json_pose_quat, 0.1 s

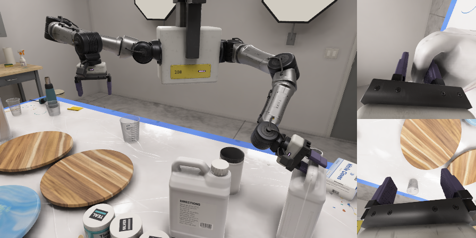R 338 -432 430, 0 0 -100, 0 -100 0, 94. L 741 229 285, 63 70 -34, -23 -25 -94, 34. Base. Camera 1216 -292 691, -89 18 -41, 20 98 1
{"right": {"position": [0.338, -0.432, 0.430], "rotation": [0.000, -1.000, 0.000, 0.000], "gripper": 0.094}, "left": {"position": [0.741, 0.229, 0.285], "rotation": [0.535, -0.764, 0.296, -0.206], "gripper": 0.034}, "base": [0.000, 0.000, 0.000]}

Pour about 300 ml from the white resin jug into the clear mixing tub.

{"left": {"position": [0.741, 0.229, 0.286], "rotation": [0.535, -0.764, 0.295, -0.206], "gripper": 0.000}}
